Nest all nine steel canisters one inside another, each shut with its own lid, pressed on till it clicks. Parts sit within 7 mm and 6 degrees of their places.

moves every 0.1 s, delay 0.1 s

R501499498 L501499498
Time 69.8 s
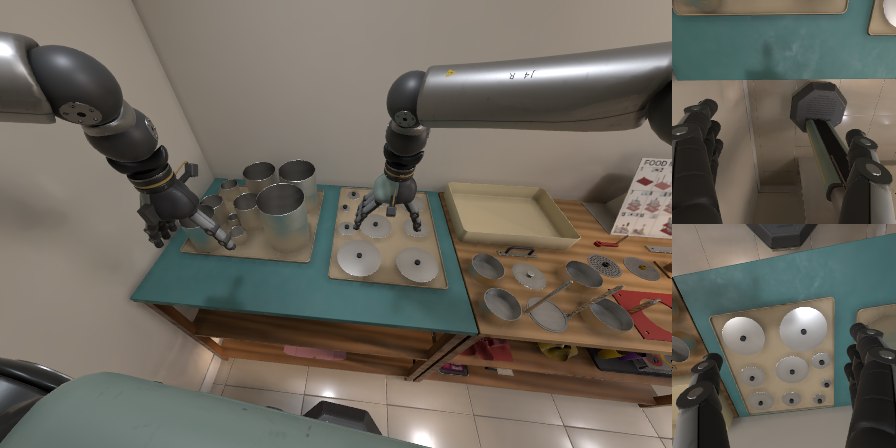C548 R532612352500600500402500519126t500425645i523574647m500574647r477574647e580517299 L425600330500600501598500482126t500576645i523426647m500426647r477426647e380500275

R501496498 L501496498
R501489499e498492501 L501489498e502490502
R501482499e498483501 L501481499e502482503
R501477498e498479501 L501476498e502478502
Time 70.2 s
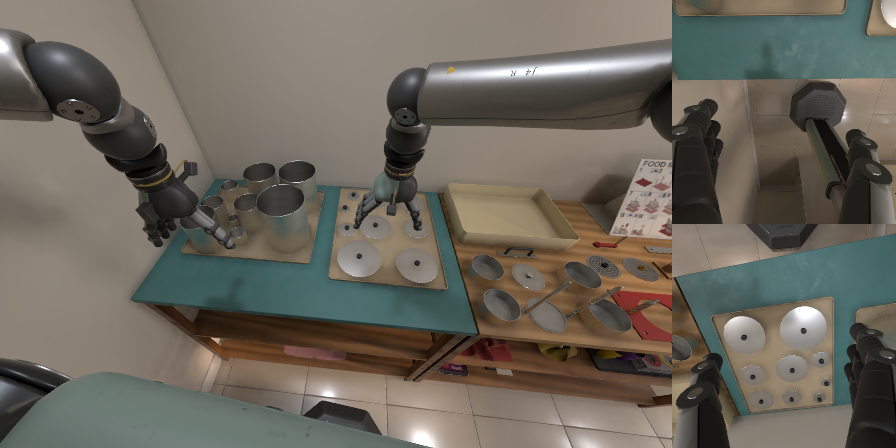C548 R532611352500600500402500519126t500425645i523574647m500574647r477574647e580518298 L425599330500600501598500482126t500576645i523426647m500426647r477426647e380501274

R501477497e498480501 L501477498e502479502
R501480498e499482501 L501480498e502480503
R501487499e498487503 L501487499e501484505
hold
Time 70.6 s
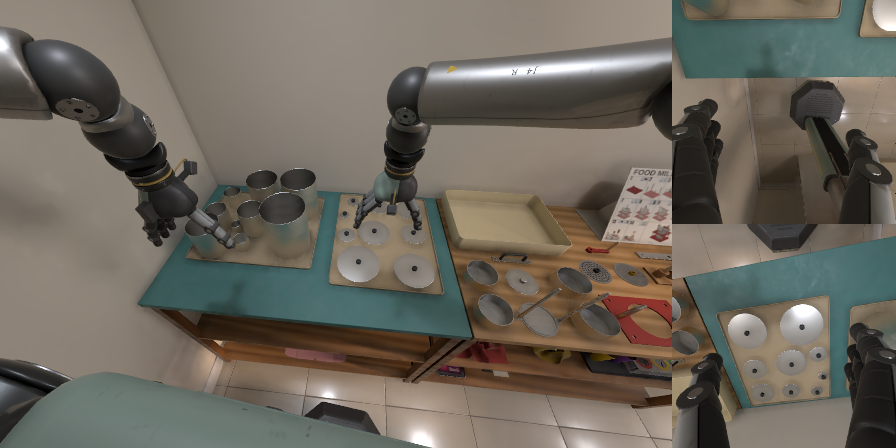C548 R532611352500600500402500519126t500425645i523574647m500574647r477574647e580518299 L425599330500600501598500482126t500576645i523426647m500426647r477426647e380501275

hold
hold
hold
L501498497
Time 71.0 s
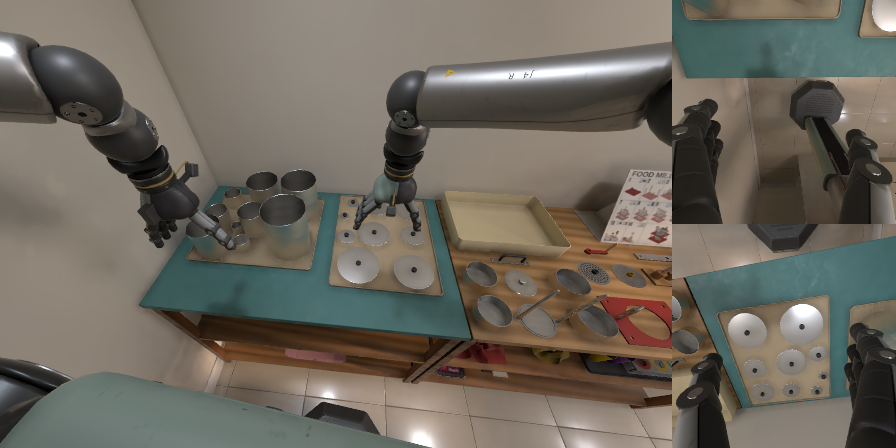C548 R532612352501600500402501519126t500425645i523574647m500574647r477574647e580518298 L425600330500600500598500482126t500576645i523426647m500426647r477426647e380500275

R502491497
R505477495
R508463493e502476487
R510453492e499467481
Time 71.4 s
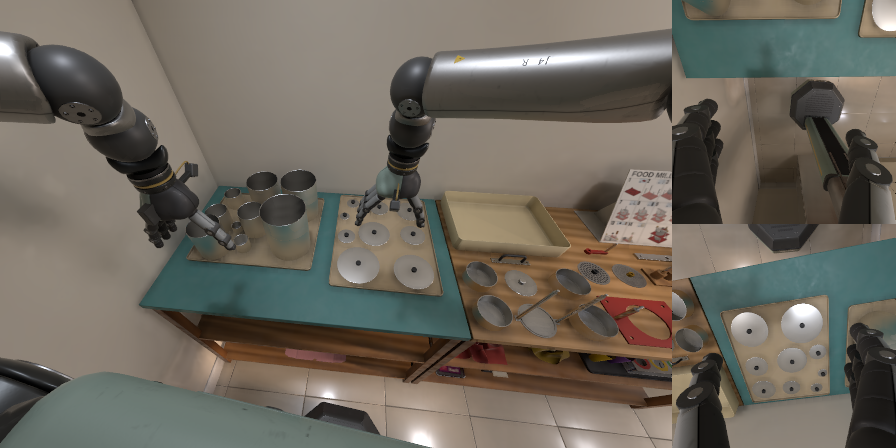C548 R533606351500600500402500519126t500425645i523574647m500574647r477574647e581515297 L425600330500600500598500482126t500576645i523426647m500426647r477426647e380500275

R511448491e497466479
R513448490e495465475
R517451488e498468474
R524457483e507475474
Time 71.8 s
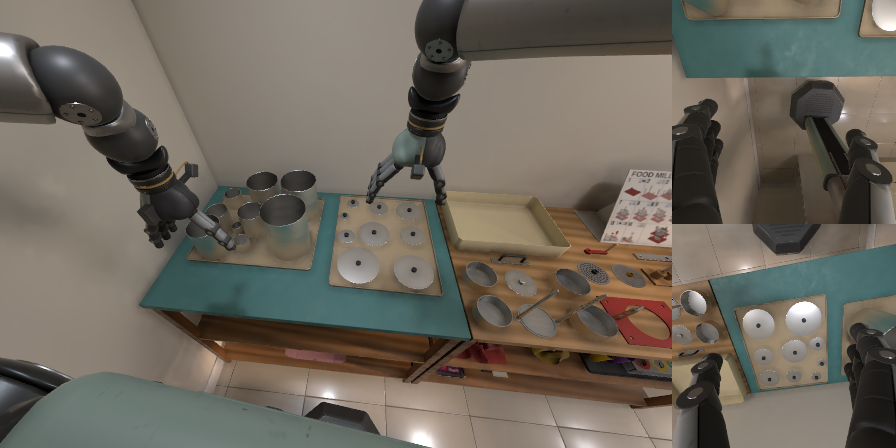C548 R538584348500600500402500519126t500425645i523574647m500574647r477574647e581500287 L425600330500600500598500482126t500576645i523426647m500426647r477426647e380500275

R532463479e513475469
R538471475e518479466
R540474472e521485468
R540476471e522489469
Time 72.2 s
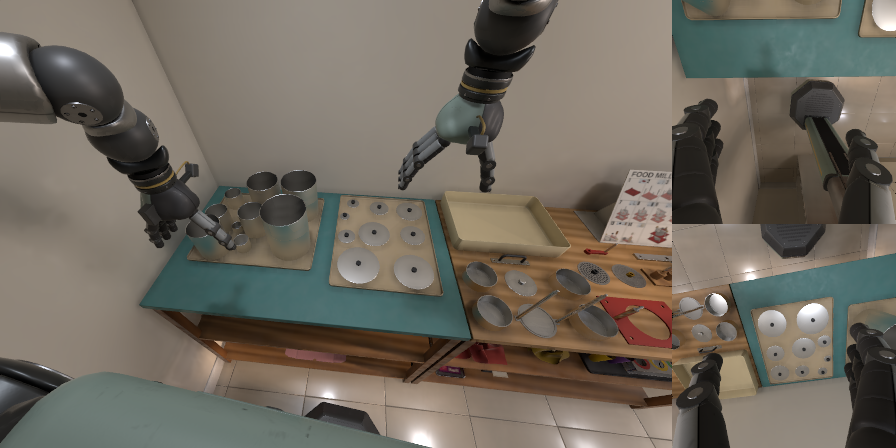C548 R552569339500600500402500519126t500425645i523574647m500574647r477574647e588489272 L425600330500600500598500482126t500576645i523426647m500426647r477426647e380500275

R540475472e520490468
R540475472e517492468
R538477473e513493470
R534480477 L500499499
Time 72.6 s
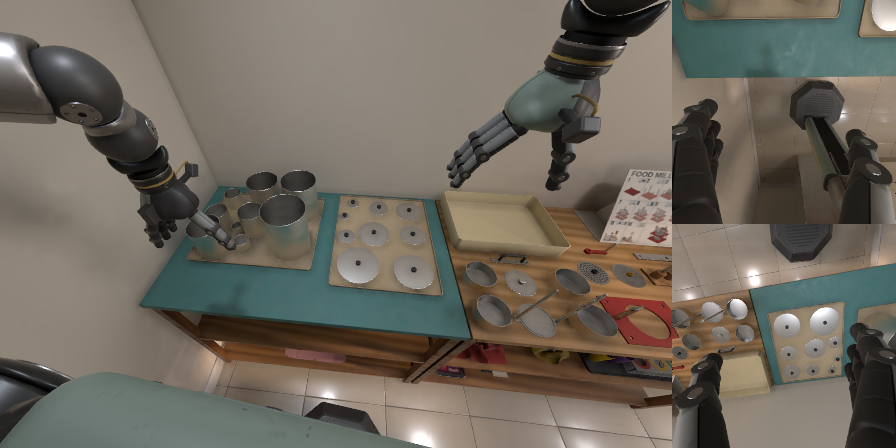C548 R569558327500600501402500519126t500425645i523574647m500574647r477574647e597484257 L424600330500600500598500482126t500576645i523426647m500426647r477426647e380500275

R524485483
R511493491
hold
hold
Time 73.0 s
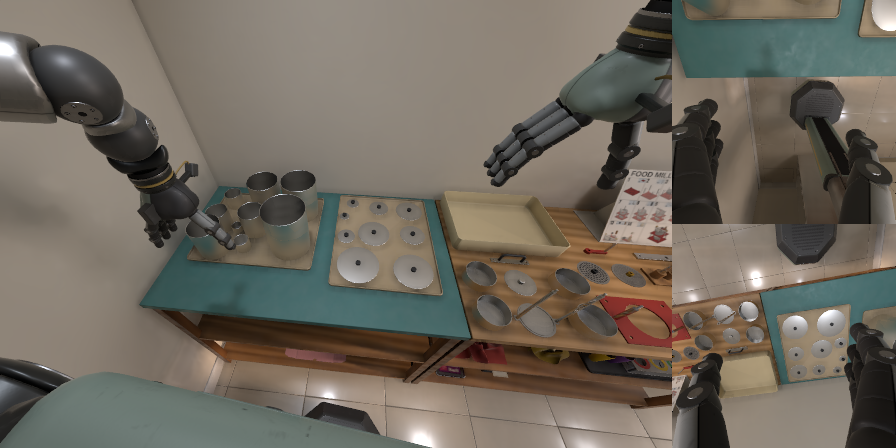C548 R577553321500600500402500519126t500425645i523574647m500574647r477574647e601483249 L424600331500600501598500482126t500576645i523426647m500426647r477426647e380500276

hold
hold
R501499498 L499498498
L498498498501498500500
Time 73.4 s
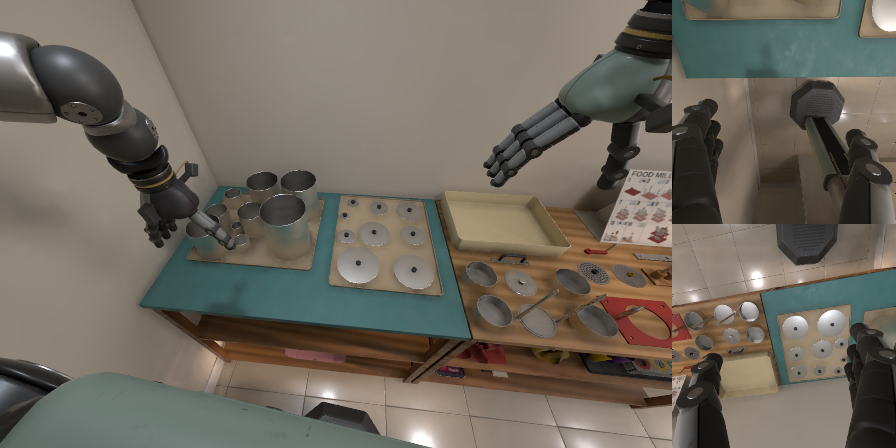C548 R577553321500600500402500519126t500425645i523574647m500574647r477574647e601483249 L424600330500600500598500482126t500576645i523426647m500426647r477426647e380500275

L495499499501496499500
L492499500501496499500
L489499501502495498500e495503493
L488499500502493498500
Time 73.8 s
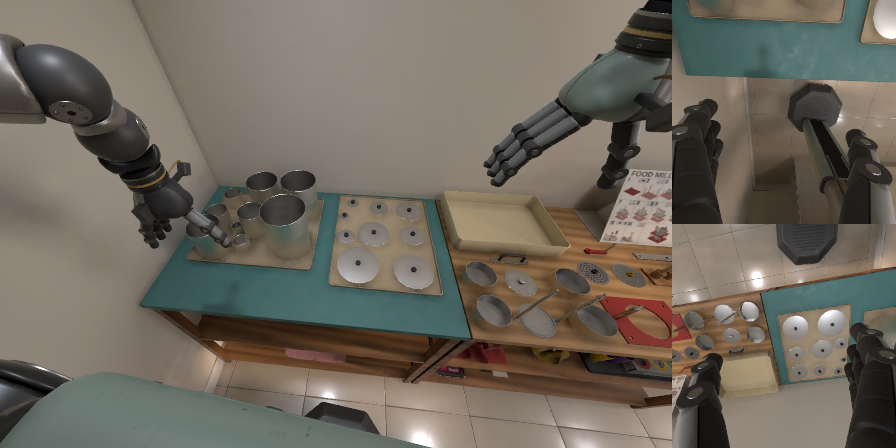C548 R577553321500600500402500519126t500425645i523574647m500574647r477574647e601483249 L421599331501600502599499487126t500576645i523426647m500426647r477426647e378502274

L486499500502492498500
L485500499502491497500e490509489
L484501499502490496500e490509487
L484503499501490496500e488512488
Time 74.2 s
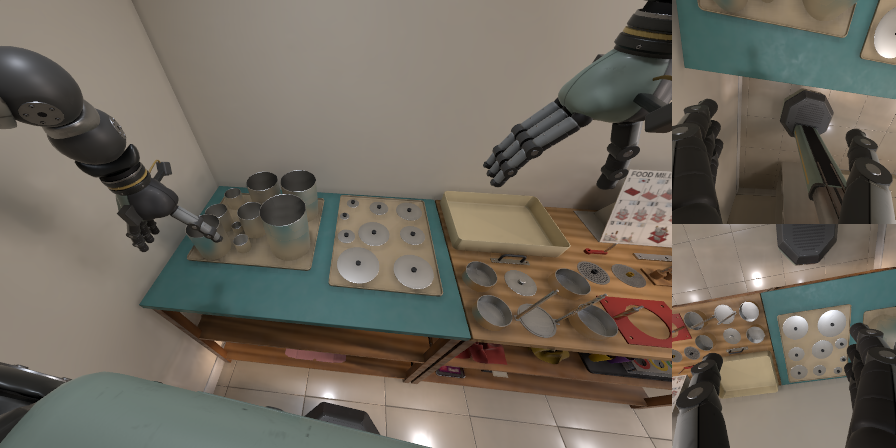C548 R577553321500600500402500519126t500425645i523574647m500574647r477574647e601483249 L415600331505600505600495500126t500576645i523426647m500426647r477426647e373505268

L484504499501489496500e487515488
L484506498501489495500
L486508497501489495500
L488511497501489494500
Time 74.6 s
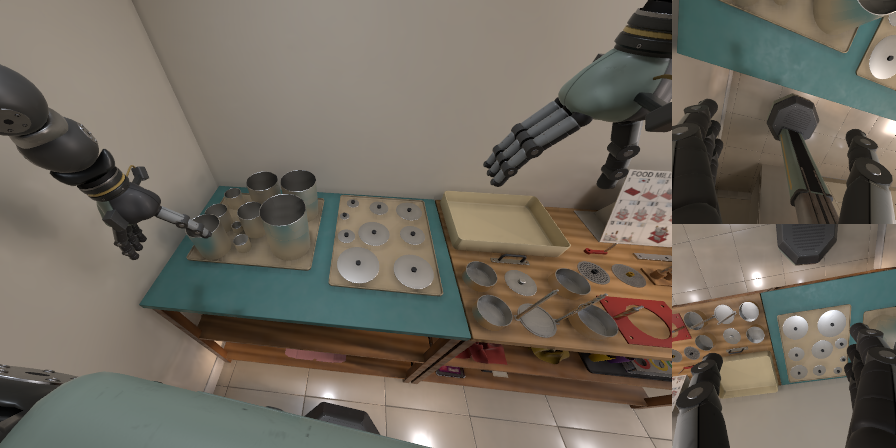C548 R577553321500600500402500519126t500425645i523574647m500574647r477574647e601483249 L408603332512599508598487516126t500576645i523426647m500426647r477426647e367512261

L490513497500489494500e486525491
L493515498499490493500e487529495
L497517498499490493500e488530496
L501519498499491493500e490531498
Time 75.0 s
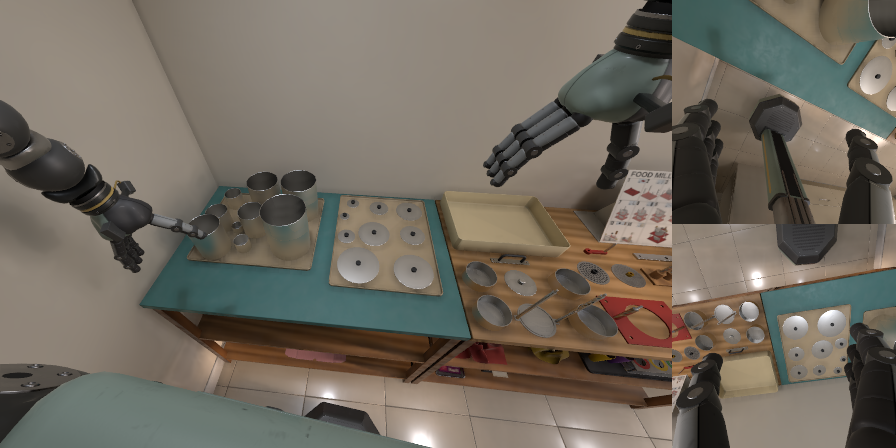C548 R577553322500600500402500519126t500425645i523574647m500574647r477574647e601483249 L404609331521597510592477532126t500576645i523426647m500426647r477426647e361523257

L505520499498493493500e491531501
L509521500497494493500e493533506
L512521501497494494500e494533508
L516521502497495494500e497533512
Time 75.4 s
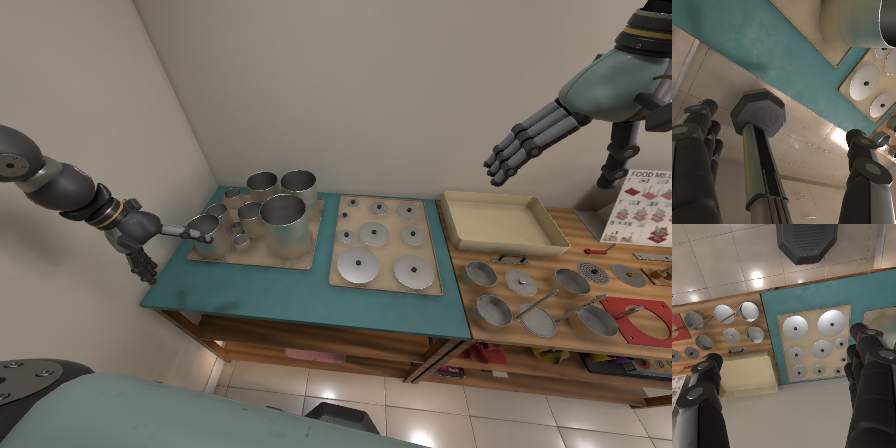C548 R578553322500600500402500519126t500425645i523574647m500574647r477574647e601483249 L407619332531595509585468543126t500576645i523426647m500426647r477426647e358536256

L520519503497497494500e499530515
L521519504496499496500e501525520
L523517505496500497500e503522523
L524517504496500498500
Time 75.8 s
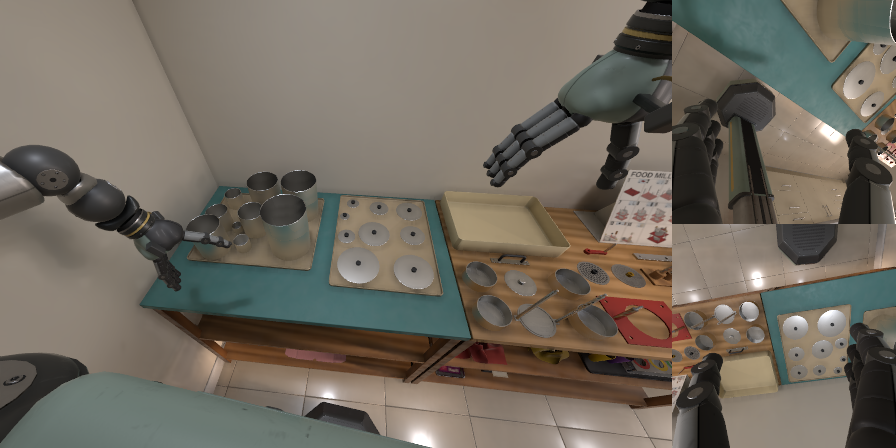C548 R578553322500600500402500519126t500425645i523574647m500574647r477574647e601483249 L415628334538592505580465548126t500576645i523426647m500426647r477426647e357548263

L523514505497501499500e506519523
L523512505497502500500e507516525
Re501500502 L522510506498502502500e510508528
L519508507498503503500e510503527
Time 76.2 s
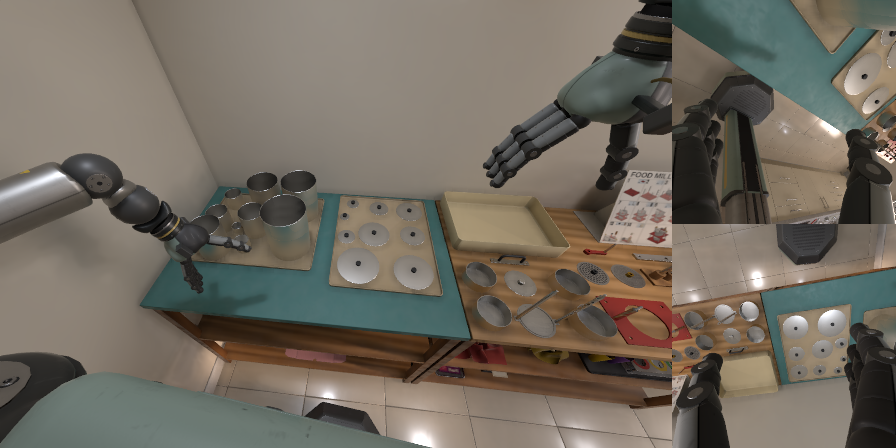C548 R578554321500600500402500519126t500425645i523574647m500574647r477574647e601483249 L425635336539592499581466548126t500576645i523426647m500426647r477426647e360557273

L517506508498503504500e511499530
L514505508499503506500e512497530
L510503508500503507500e512494526
L507501507500503507500e512493524
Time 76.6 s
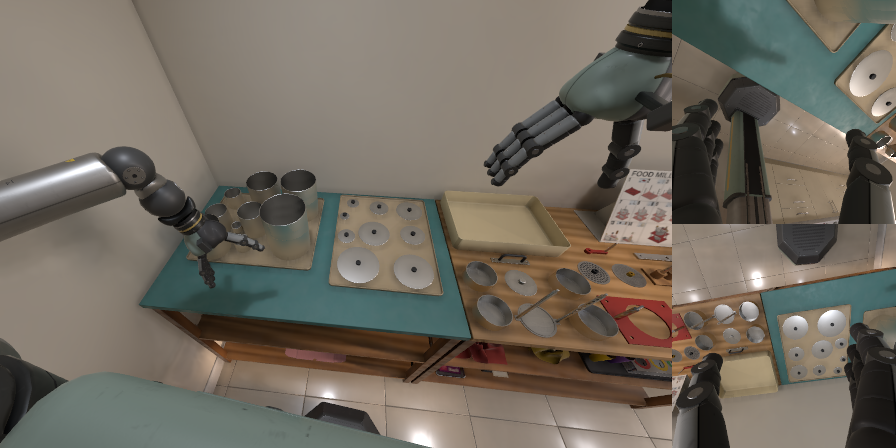C548 R577553321500600500402500519126t500425645i523574647m500574647r477574647e601483249 L431637340532595496585473545126t500576645i523426647m500426647r477426647e364556284

L504499508500502507500e512490522
L502499507500502507500e512488520
L499497508501502508500e511486518
L496496509502501508500e511486515
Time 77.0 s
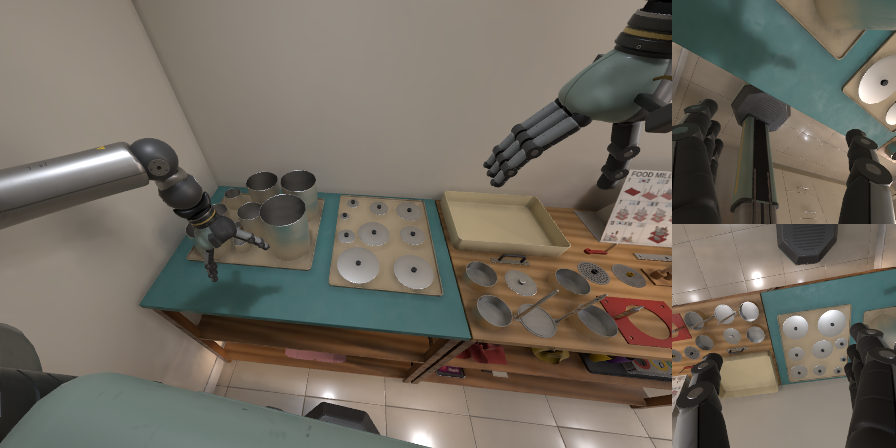C548 R577553321500600500402500519126t500425645i523574647m500574647r477574647e601483249 L432638344522597495589482542126t500576645i523426647m500426647r477426647e369552293

L495495509502501508500e511485514
L495495507501501507500e511486513
L494494507501500507500e511487512
L493494507502500507500e510487510
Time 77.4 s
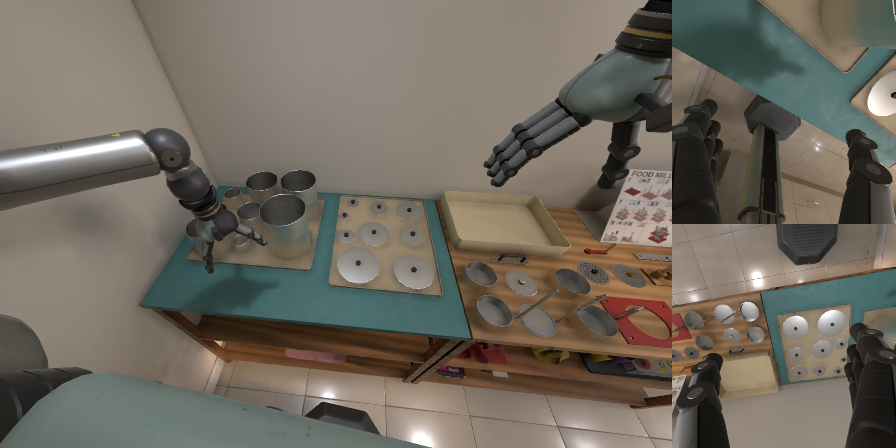C548 R577553321500600500402500519126t500425645i523574647m500574647r477574647e601483249 L429636348510599496591492540126t500576645i523426647m500426647r477426647e373546298

L493494505502500506500e506489506
L494494504502500505500e505492505
L495495503501500504500e505493505
L496496502501500503500e505493504
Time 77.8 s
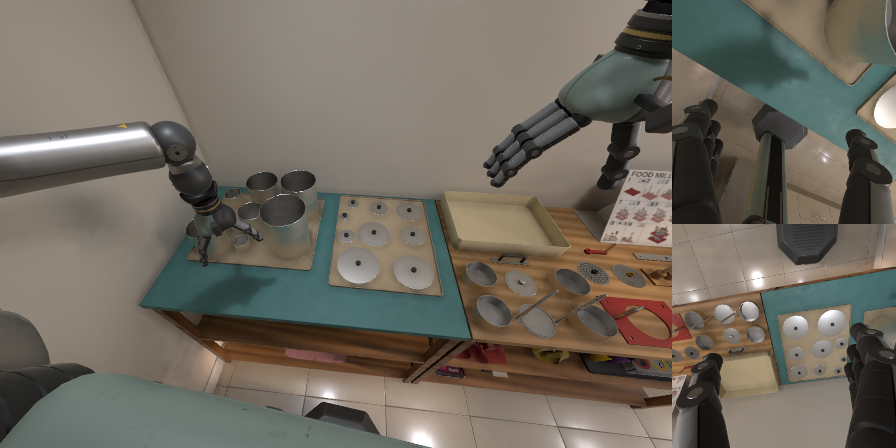C548 R577553321500600500402500519126t500425645i523574647m500574647r477574647e601483249 L426634351502600499591498540126t500576645i523426647m500426647r477426647e376542300

L498497501
hold
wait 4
L501498498
hold
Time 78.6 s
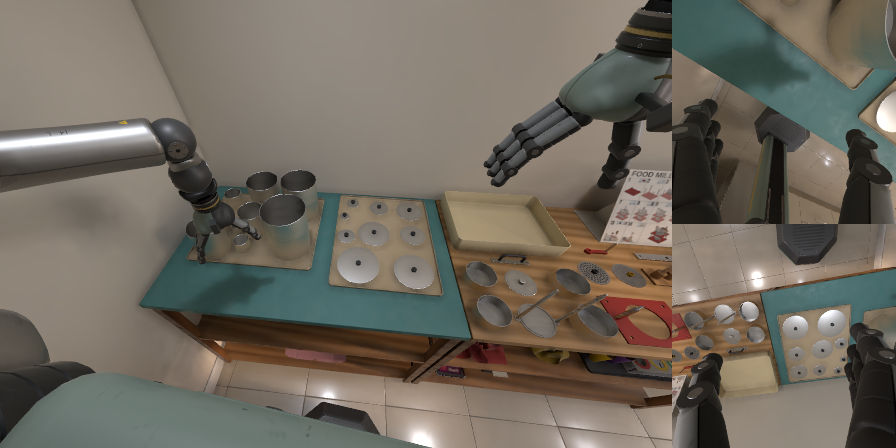C548 R577553321500600500402500519126t500425645i523574647m500574647r477574647e601483249 L425633352500600500591500540126t500576645i523426647m500426647r477426647e377540301

L501498498
hold
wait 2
B500505494
B500514483
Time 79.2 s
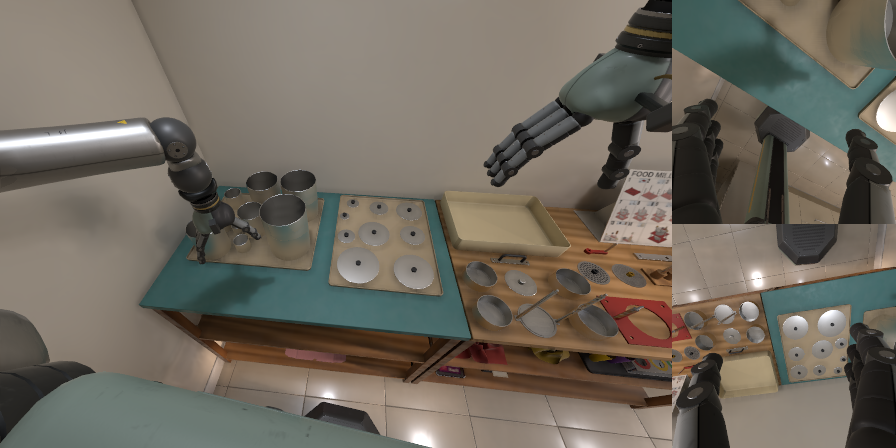C548 R577553321500600500402500519126t500425645i523574647m500574647r477574647e601483249 L425633352500600500591500540126t500576645i523426647m500426647r477426647e377540301

B500525471
B501534460
B501542451
B502548444
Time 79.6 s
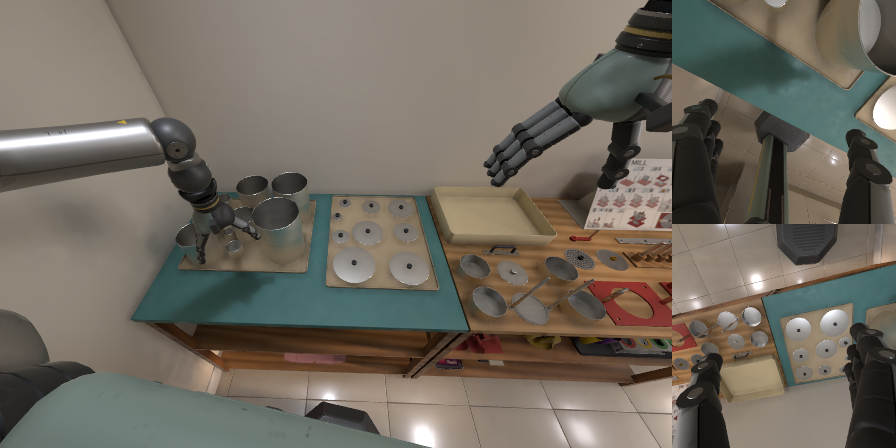C548 R577553321500600500402500519126t500425645i523574647m500574647r477574647e599483249 L424632352500600500591500540126t500576645i523426647m500426647r477426647e375540301

B503555436
B503558431
B503559429
B503561427
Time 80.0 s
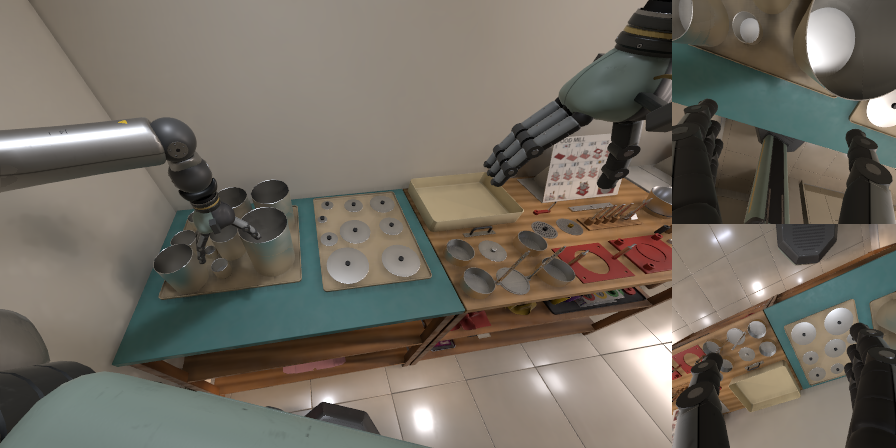C548 R578553321500600500402500519126t500425645i523574647m500574647r477574647e601483249 L425633352500600500591500540126t500576645i523426647m500426647r477426647e377540301

B503559430
B503556433
B503553438
L502499499 B502545447
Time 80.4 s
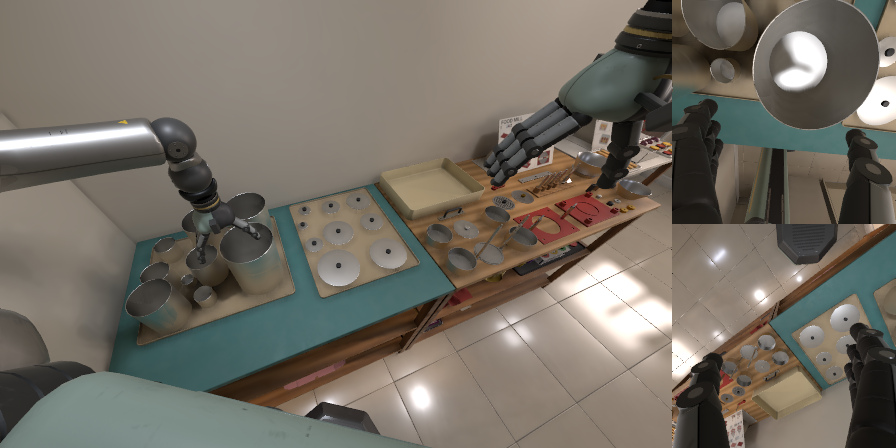C548 R578553321500600500402500519126t500425645i523574647m500574647r477574647e601483249 L425633352500600500591500540126t500576645i523426647m500426647r477426647e377540301

B501538455
B500530464
B500520476
B500510488
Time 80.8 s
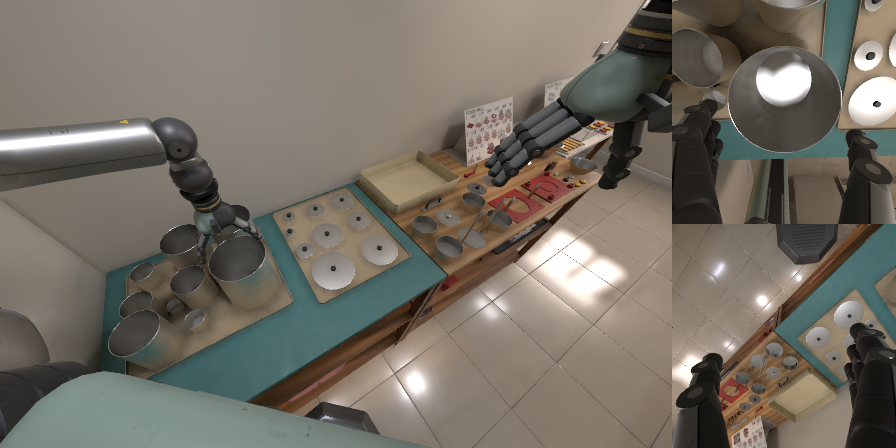C548 R578553321500600500402500519126t500425645i523574647m500574647r477574647e602483248 L426633352501600500591500540126t500576645i523426647m500426647r477426647e378539301

hold
hold
hold
hold
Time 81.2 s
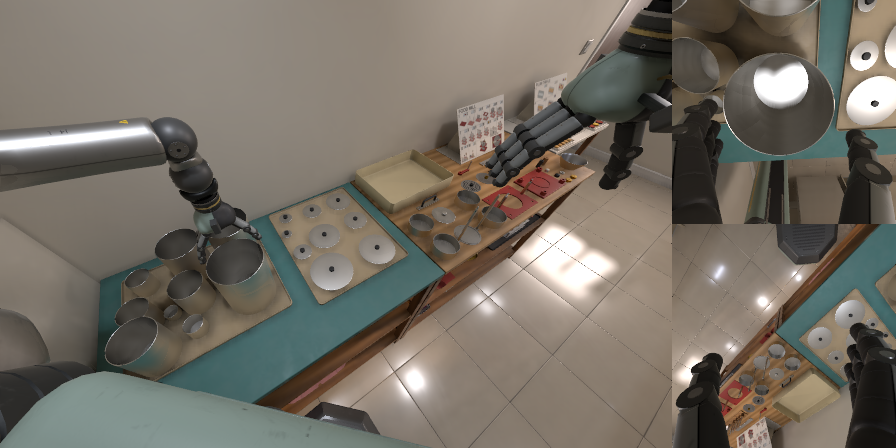C548 R578553321500600500402500519126t500425645i523574647m500574647r477574647e601483249 L425632352500600500592500540126t500576645i523426647m500426647r477426647e377539301

hold
L490503513500499500500t500498500i500502500m500502500r500502500
L482507528500498500500t500494500i500506500m500506500r500506500
L478510538500497500500t500491500i500509500m500509500r500509500
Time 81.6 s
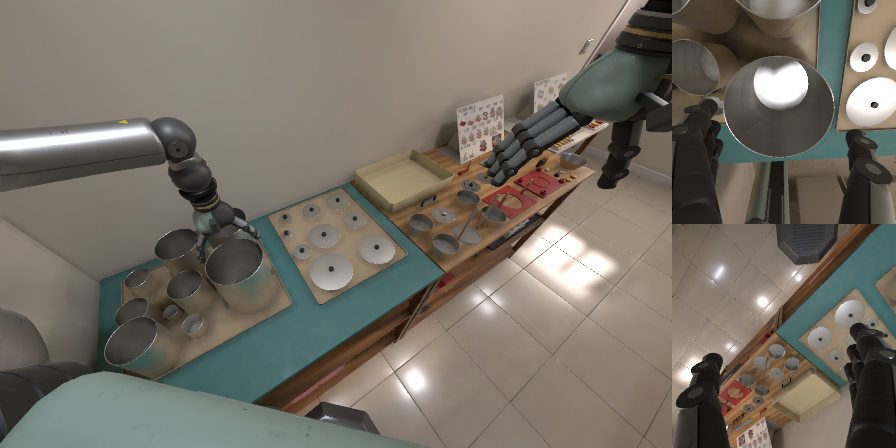C548 R577553321500600500402500519126t500425645i523574647m500574647r477574647e601483249 L423633354500600500591500541126t500575645i523427647m500427647r477427647e377540302

L476511543500496500500t500490500i500510500m500510500r500510500
L474512545501496500500t500490500i500510500m500510500r500510500
L473512544501496501500t500492500i500510500m500510500r500510500
L473511542501496501500t500494500i500510500m500510500r500510500
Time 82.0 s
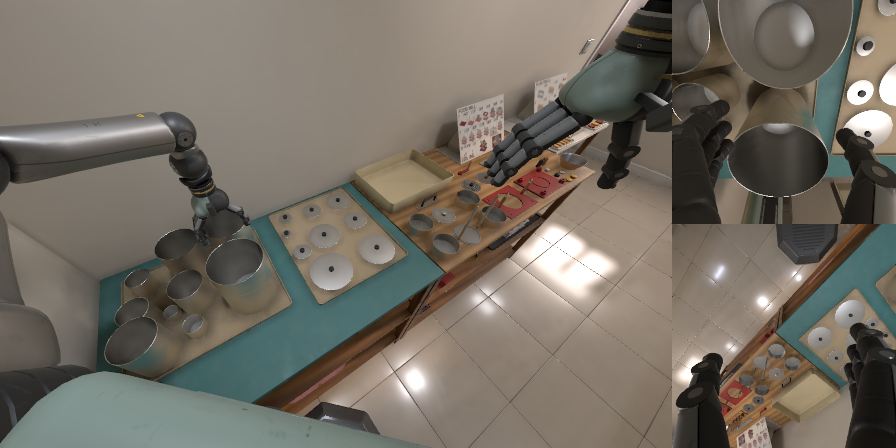C548 R577553321500600500402500519126t500425645i523574647m500574647r477574647e601483249 L413638373501600499589500546107t500564645i523439647m500439647r477439647e384542309

R501499497 L475510541501497500500t500494500i500511500m500511500r500511500
L478509535501497500500t500493500i500511500m500511500r500511500
L484507527501497501500t500492499i500511500m500511500r500511500
L492503514t500492499i500504500m500504500r500504500
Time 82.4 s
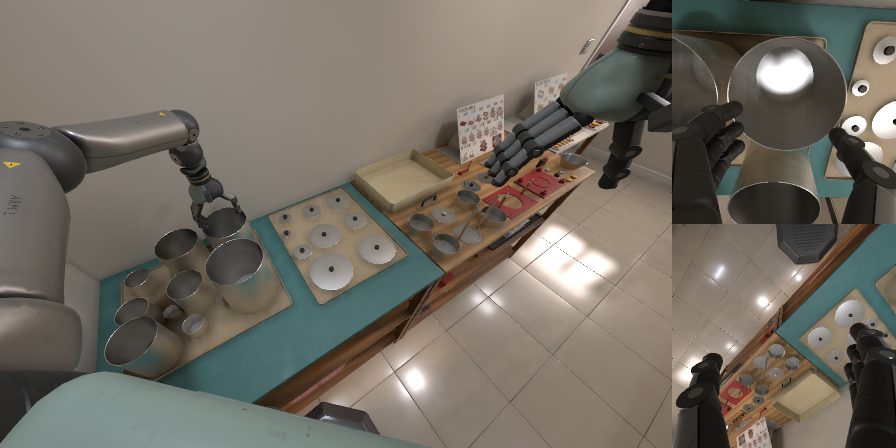C548 R577553321500600500402500519126t500425645i523574647m500574647r477574647e601483248 L401643391501600499586499550087t500557646i523452647m500452647r477452647e399547320

L498500504t500491500i500505500m500505500r500505500
Lt500491500i500504500m500504500r500504500
L500498497t500501500i500501500m500501500r500501500
Lt500491499i500506499m500506499r500506499
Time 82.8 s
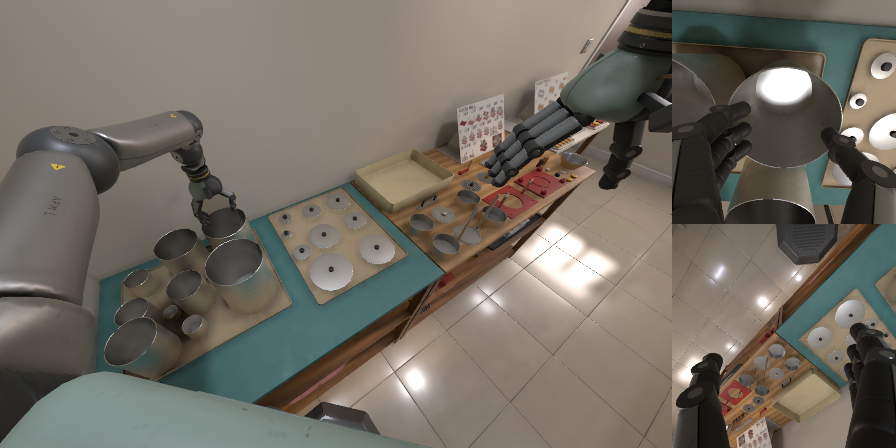C548 R577553321500600500402500519126t500425645i523574647m500574647r477574647e601483248 L399645395500600500586500551071t500547645i523459647m500459647r477459647e404550323

Lt500499500i500502500m500502500r500502500
Lt500496500i500501500m500501500r500501500
L503504497t500496500i500501500m500501500r500501500
L507512492t500487498i500506499m500506499r500506499
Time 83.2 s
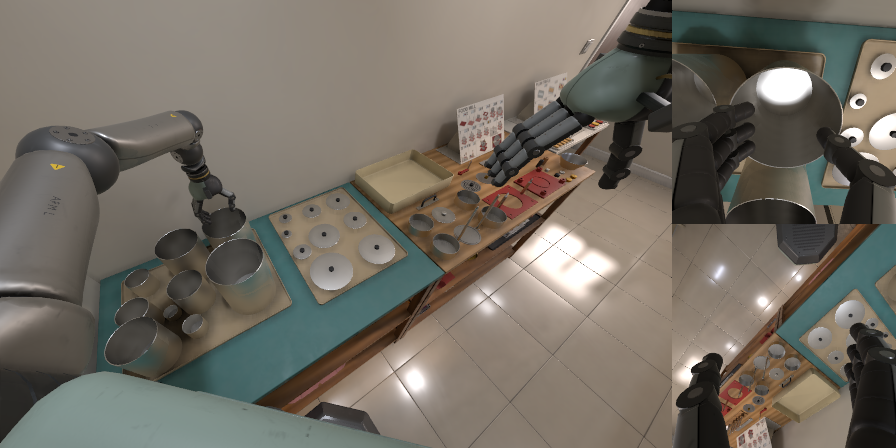C548 R577553321500600500402500519126t500425645i523574647m500574647r477574647e601483248 L399644395500600500586500551065t500544645i523462647m500462647r477462647e405550323

L508521490t500498500i500499500m500499500r500499500
L504527494
L502530497501500499500
L501531498
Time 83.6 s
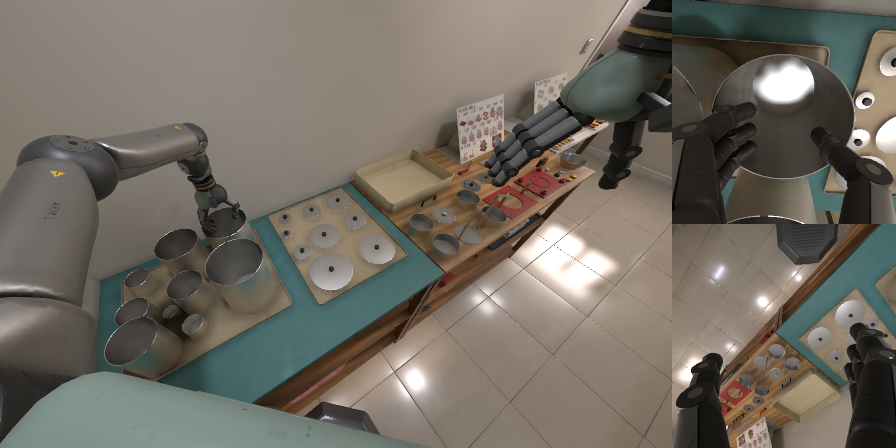C548 R577553321500600500402500519126t500425645i523574647m500574647r477574647e601483248 L401653393500600500586500551059t500539645i523463646m500463646r477463646e403554323

L501527498
L501521498
L501513498t500503500i500497500m500497500r500497500
L501504498t500507500i500494500m500494500r500494500
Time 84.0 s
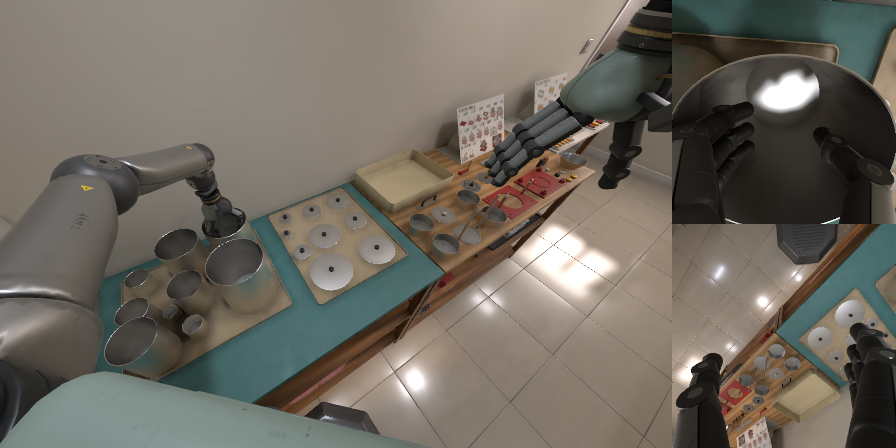C548 R577553321500600500402500519126t500425645i523574647m500574647r477574647e601483248 L401666393501600500586499551062t500540645i523461647m500461647r477461647e406562323

Lt500510500i500491500m500491500r500491500
Lt500510500i500490500m500490500r500490500
Lt500508500i500492500r500492500
Lt500507499i500493499r500492499
